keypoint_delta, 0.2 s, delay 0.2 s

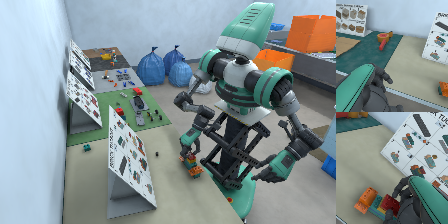R 109 679 721, 9 99 -12, -87 2 -49, 16, tips 17 25 107, 18 66 108, 6 45 63, -10 43 56, -22 42 51. L 338 600 552, -51 80 32, 54 0 84, 33, tips 15 -14 125, 15 -80 125, 7 -44 74, -10 -40 66, -21 -40 59. Base. Camera 754, 0 51 86, 100 0 0

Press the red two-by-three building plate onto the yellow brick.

R500501502486501492513500507t501510496i501490496m500500500r500500501l500500500 L500500500497500496502500504t500500500i500500500m500500500r500500500l500500499 B500500500
